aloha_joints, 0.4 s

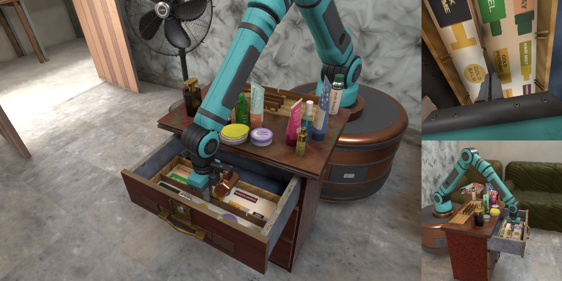R joints -3 38 97 1 44 -104, 881 48 487, 0 1 -100, -96 -29 0, 3. Camera 1217 555 1152, -47 -65 -59, -77 63 -8
[-0.057, 0.672, 1.700, 0.012, 0.765, -1.813, 0.02]

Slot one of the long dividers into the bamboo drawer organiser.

[-0.058, 0.678, 1.692, 0.008, 0.763, -1.810, 0.00]
